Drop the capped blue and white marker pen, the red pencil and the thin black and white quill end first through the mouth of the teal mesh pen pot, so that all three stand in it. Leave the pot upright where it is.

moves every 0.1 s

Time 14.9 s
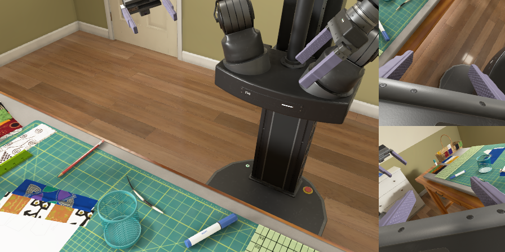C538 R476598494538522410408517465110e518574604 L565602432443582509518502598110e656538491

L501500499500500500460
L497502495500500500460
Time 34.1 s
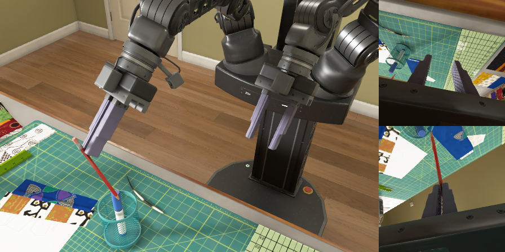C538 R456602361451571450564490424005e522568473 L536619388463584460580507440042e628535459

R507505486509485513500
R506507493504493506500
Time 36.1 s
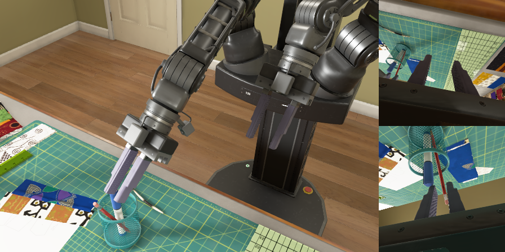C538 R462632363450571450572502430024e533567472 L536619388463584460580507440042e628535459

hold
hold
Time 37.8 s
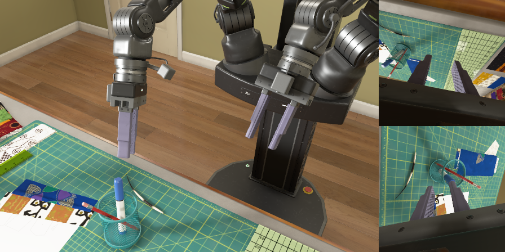C538 R465629389494587451483451415030e517551490 L536619388463584460580507440042e628535459

R499524519503522472500
R499526517504522472500
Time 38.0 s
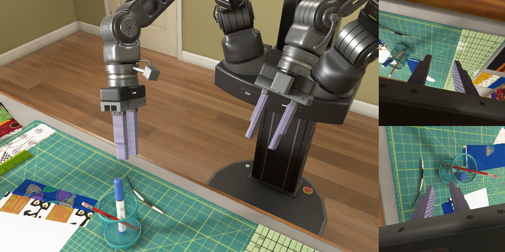C538 R465634393505588453458459419030e513553489 L536619388463584460580507440042e628535459

R499528515506523473500
R500530514508522474500
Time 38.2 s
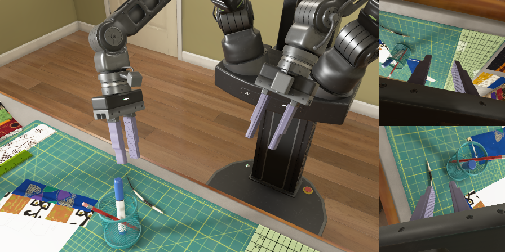C538 R465640397515588455438474427030e509557488 L536619388463584460580507440042e628535459

R501533511508520475500
R502535507506515482500e486526487
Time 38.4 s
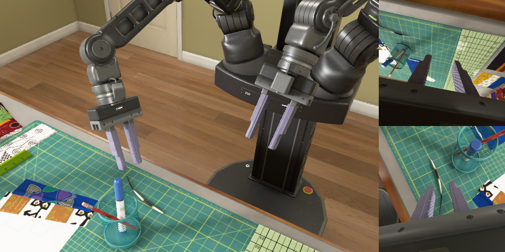C538 R465648399526587458423492436030e504562485 L536619388463584460580507440042e628535459

R502534504504508490500
R503526501502503496500
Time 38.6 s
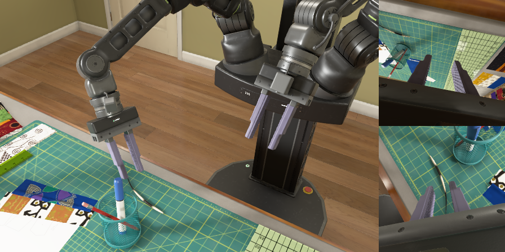C538 R465654399529586459419499441030e502567483 L536619388463584460580506440042e628535459

R502516499
R501507500
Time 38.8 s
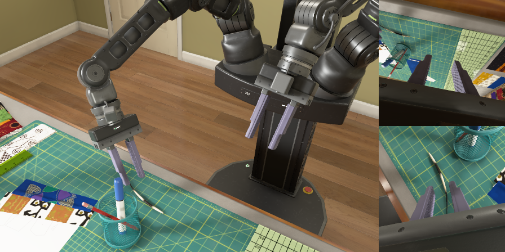C538 R466660399531586459418502442030e501569482 L536619388463584460580507440042e628535459

hold
hold
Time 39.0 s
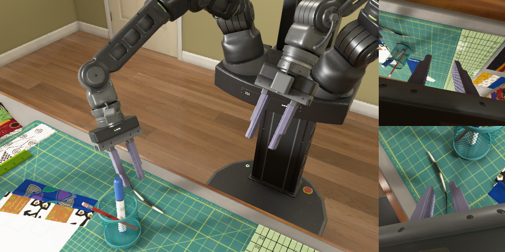C538 R466660399531586459418502442030e501569482 L536619388463584460580507440042e628535459

R501499500
hold
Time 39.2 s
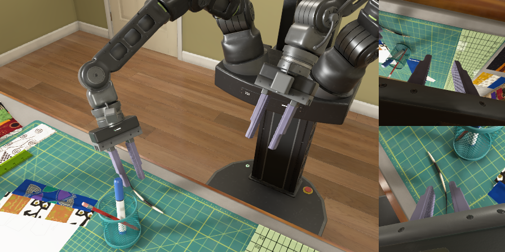C538 R466660399530586459418501442030e501569482 L536619388463584460580507440042e628535459

hold
R501502500500501501500
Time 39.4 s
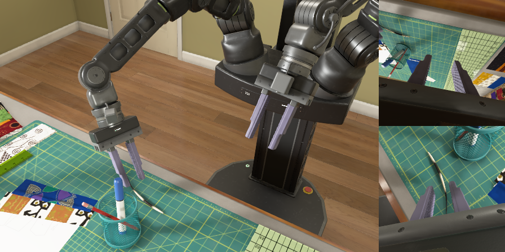C538 R466660399530586459418501442030e501569482 L536619388463584460580507440042e628535459

R501506499
R502510498
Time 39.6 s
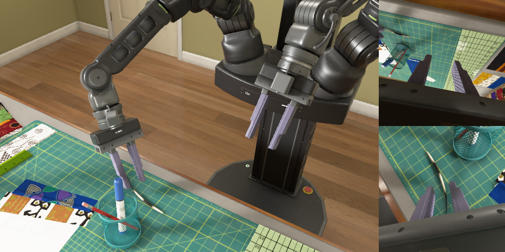C538 R466662399529586459418501443030e502570481 L536619388463584460580507440042e628535459

R502512497499500501500
R502509497
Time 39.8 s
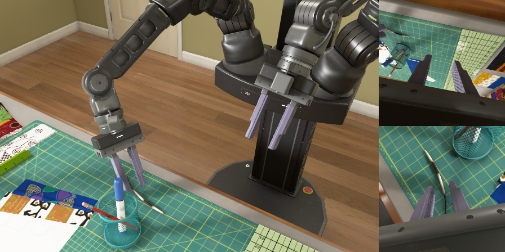C538 R466665398529586458418500443030e502571481 L536619388463584460580507440042e628535459

R502506499
hold
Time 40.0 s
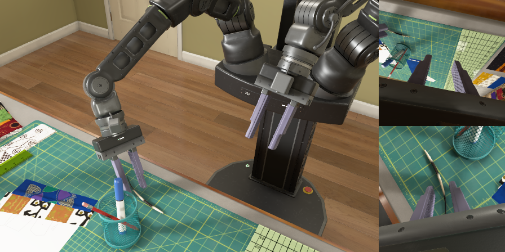C538 R466666397529586458418500443030e501572480 L536619388463584460580507440042e628535459

hold
R501500501500500500470
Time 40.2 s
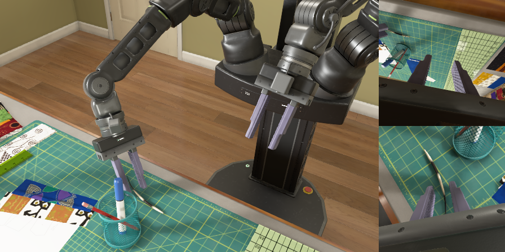C538 R466666397529586458418500443030e501572480 L536619388463584460580507440042e628535459

hold
hold
